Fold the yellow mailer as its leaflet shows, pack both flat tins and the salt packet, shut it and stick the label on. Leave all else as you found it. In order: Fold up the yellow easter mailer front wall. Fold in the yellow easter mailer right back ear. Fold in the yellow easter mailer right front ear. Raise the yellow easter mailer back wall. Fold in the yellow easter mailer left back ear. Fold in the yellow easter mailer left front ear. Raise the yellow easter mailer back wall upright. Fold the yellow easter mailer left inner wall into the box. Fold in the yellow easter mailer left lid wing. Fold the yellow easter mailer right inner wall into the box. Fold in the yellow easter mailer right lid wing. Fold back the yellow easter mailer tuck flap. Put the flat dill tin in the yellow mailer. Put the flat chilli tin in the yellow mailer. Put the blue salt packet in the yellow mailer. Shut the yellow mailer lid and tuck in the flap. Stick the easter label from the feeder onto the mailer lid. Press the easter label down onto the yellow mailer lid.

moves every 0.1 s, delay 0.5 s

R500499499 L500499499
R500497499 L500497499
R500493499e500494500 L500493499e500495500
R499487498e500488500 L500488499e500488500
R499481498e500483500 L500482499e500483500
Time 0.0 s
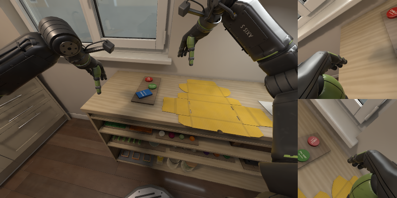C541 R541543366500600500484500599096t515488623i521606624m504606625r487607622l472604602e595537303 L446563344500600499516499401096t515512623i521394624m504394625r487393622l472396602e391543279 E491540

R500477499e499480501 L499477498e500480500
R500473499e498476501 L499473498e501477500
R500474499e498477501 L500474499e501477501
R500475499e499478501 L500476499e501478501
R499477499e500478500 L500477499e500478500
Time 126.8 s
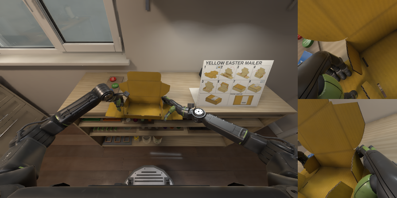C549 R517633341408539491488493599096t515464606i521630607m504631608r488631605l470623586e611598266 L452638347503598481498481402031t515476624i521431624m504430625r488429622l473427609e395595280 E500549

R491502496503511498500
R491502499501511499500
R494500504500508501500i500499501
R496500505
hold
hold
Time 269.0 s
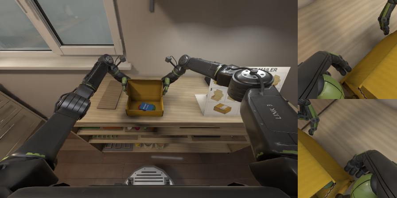C549 R520617361466568435460552575050t515515625i521580625m504579625r487580621l472582609e579555307 L469618363530568433457447427050t515485624i524421625m506420625r490460566l479461560e428580304 E500549

R496496498504507502500t501498500i500496500m500496500r500495500l500495500e508494496 L503496498504493498500i500505500m500505500
R496497499506505502500i500496500m500496500r500495500l500495500e507497497 L504497498506495498500i500505500m500505500
R497496500507504502500i500496500m500496500r500495500l500495500e507498497 L504496499507496498500i500505500m500505500
R496495500508504502500i500496500m500496500r500495500l500495500 L504496500507496497500i500506500m500505500
R496497499508504501500i500496500m500496500r500495500l500495500 L504497499507496497500i500506500m500505500
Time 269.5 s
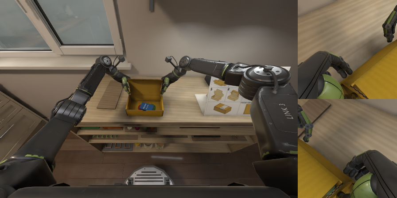C549 R517616361456571445471547583037t514520624i521572625m504572625r487571622l472574609e586550304 L471616363541571442467453418035t514480625i524429625m506429625r490460566l479461560e420587299 E500549

R496497499507504502500i500496500m500496500r500495500l500494500 L504497499507496498500i500506500m500505500
R497497500506504502500i500496500m500496500r500495500l500494500 L503497499507496498500i500500499m500505500
R499497500506504502500i500496500m500496500r500495500l500494500 L502497500506496497500m500505500
R499497500506504502500i500496500m500496500r500495500l500494500 L501498500506496498500i500498500m500505500
R499498499505504502500i500495500m500496500r500495500l500494500 L501498499505496498500t501494499i500503500m500501499r500500499e493504494
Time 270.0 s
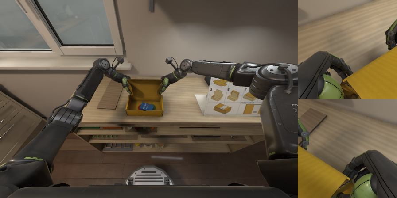C549 R515614362449575458478536591034t514518624i521566625m504566625r487564622l472566609e591547301 L474615363549575455472464411031t514483624i524437626m506437625r490460566l479461560e416593295 E500549

R499498499504504502500i500495500m500496500r501500500l500495500 L500498499504496498500t501489498i499505499m500501498r500500497l500500498
R499498499503503501500i500495500m500496500 L500498499503497498500t501490499
R500498499502502501500i500499500m500496500r500502500 L500498499502498499500i500503500m500503499r500500497l501500497
Ri500501499m500496500 Li500503500m500504499r500500497l501500497
Rm500496500 Lt500496499i500504499m499505498r500500497
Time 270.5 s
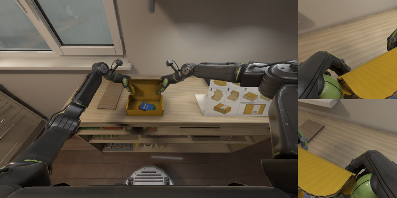C549 R514614362444577469483526595029t514517624i521560625m504561625r487557622l472558609e594545300 L475614364554577466478475406028t514483624i524438625m506443626r490460566l479461560e414597291 E500549

Rt501510499i500496499m500500499r500499500l500499500 Lt500494499r500500497l500500498
Rt501516499i499493499m500499499r500498499 Lr500500497l500500498
Rt501520497i499490498m500498498r500497499 Lt500493499i499504499m500504499l500499498
Rt501514498m500496498 Lr500499497l500499498
Rt500511498i499489497m500495499l500497500 Lm500504499l500499498
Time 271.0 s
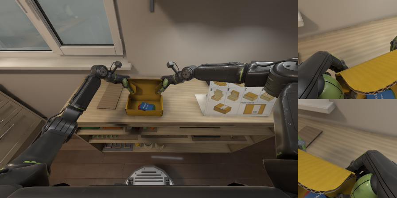C549 R513613363441577476487521597025t515516624i521557625m504555625r487557622l472553609e595542299 L475614365557577473481480404017t515475624i523443625m507444625r490460562l479461556e412598289 E500549

Rt499503500i500491498 Lt499495499i500504499m500504499l500499498
R500499498t499500500i500495499m500499501 Lt499495499m500504499r499499499
Lt499494499r499499499l500499499
Rt499503500i500495499m500498501 Li500503500m500504500l500499499
Lt500494499r500499499
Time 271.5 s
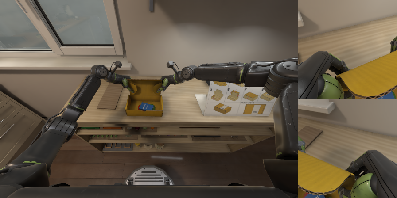C549 R513613363441577476487521597008t515530623i521553625m504554624r487555621l472552609e594542299 L475614365557577473481480404010t515472623i523446624m506447624r490460559l479460553e412598289 E500549

R500499499 Li499504500m500504499
Rt499507499i499493498m500497499 Lt499494499i499504499m500505498r500498499
Rt499508498 Lt499493498i499504499
Rt500509497i499493497 Li499504499
Lm499504499
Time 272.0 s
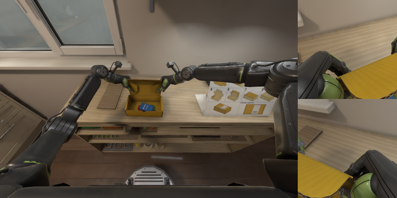C549 R513613363441577476487521597007t515528624i521549625m504550625r487555621l472549609e594542299 L475614365557577473481480404005t514469623i523449624m506449624r490458557l478459551e412598289 E500549

R500499498499499499500t500504499i500498499 L500499498499501501500t500496499i500502499m499502499
R500500496498497498500t500500501i500501500m500501500 L499500497497503501500t500501500i500499500m500499500
R499500495496496498500t500498500i500504501m500503500r500503500l500503500 L498500496496505502500t500502500i500497500m501497500
R499500495495496498500t500497500i501509503m500506501r500505500l499505500 L498500496496505503500t500504500i501494500m501496499
R500501496495496498500t500491499i500518501m500514500r500508500l500513500 L498500497495505503500t500511500i501482500m500486500r500501502l500501502
